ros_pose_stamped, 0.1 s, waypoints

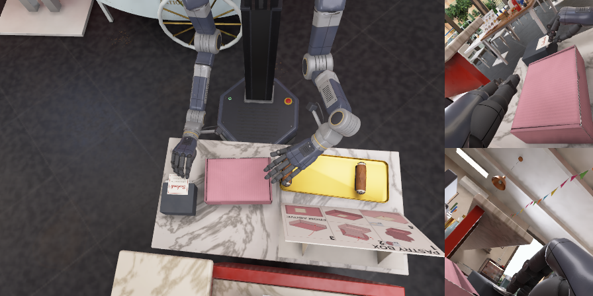R 600 -230 83, 90 -7 -44, 44 -4 90, 0, tips 15 38 124, 21 51 126, 4 52 125, -13 47 122, -28 49 109. L 547 137 151, 12 -16 -98, -57 80 -20, 30, tips 56 -104 74, 27 -144 97, 5 -153 102, -18 -145 98, -40 -123 85. Base. Camera 866 39 1195, -32 -12 -94, -10 99 -10
right_pose: {position: {x: 0.6000, y: -0.2299, z: 0.0831}, orientation: {x: 0.623, y: 0.574, z: 0.360, w: 0.389}}
right_gripper: {position: 0.0000}
right_thumb: {thumb_x: 0.0154, thumb_y: 0.0380, thumb_z: 0.1241}
right_index: {index_x: 0.0210, index_y: 0.0514, index_z: 0.1256}
right_middle: {middle_x: 0.0037, middle_y: 0.0525, middle_z: 0.1250}
right_ring: {ring_x: -0.0128, ring_y: 0.0471, ring_z: 0.1215}
right_little: {little_x: -0.0279, little_y: 0.0493, little_z: 0.1092}
left_pose: {position: {x: 0.5472, y: 0.1370, z: 0.1509}, orientation: {x: -0.303, y: 0.948, z: -0.094, w: 0.032}}
left_gripper: {position: 0.0295}
left_thumb: {thumb_x: 0.0558, thumb_y: -0.1040, thumb_z: 0.0742}
left_index: {index_x: 0.0267, index_y: -0.1438, index_z: 0.0966}
left_middle: {middle_x: 0.0046, middle_y: -0.1532, middle_z: 0.1019}
left_ring: {ring_x: -0.0181, ring_y: -0.1447, ring_z: 0.0978}
left_little: {little_x: -0.0400, little_y: -0.1228, little_z: 0.0853}
base: {forward: 0.0000, left: 0.0000, turn_left: 0.000}

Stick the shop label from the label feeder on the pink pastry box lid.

right_pose: {position: {x: 0.5958, y: -0.2305, z: 0.0861}, orientation: {x: 0.623, y: 0.575, z: 0.356, w: 0.392}}
right_gripper: {position: 0.0057}
right_thumb: {thumb_x: 0.0154, thumb_y: 0.0340, thumb_z: 0.1240}
right_index: {index_x: 0.0210, index_y: 0.0554, index_z: 0.1256}
right_middle: {middle_x: 0.0037, middle_y: 0.0565, middle_z: 0.1250}
right_ring: {ring_x: -0.0128, ring_y: 0.0511, ring_z: 0.1215}
right_little: {little_x: -0.0280, little_y: 0.0533, little_z: 0.1092}
left_pose: {position: {x: 0.5465, y: 0.1375, z: 0.1513}, orientation: {x: -0.306, y: 0.947, z: -0.094, w: 0.032}}
left_gripper: {position: 0.0293}
left_thumb: {thumb_x: 0.0558, thumb_y: -0.1043, thumb_z: 0.0743}
left_index: {index_x: 0.0274, index_y: -0.1445, index_z: 0.0960}
left_middle: {middle_x: 0.0039, middle_y: -0.1537, middle_z: 0.1014}
base: {forward: -0.0001, left: 0.0000, turn_left: 0.000}
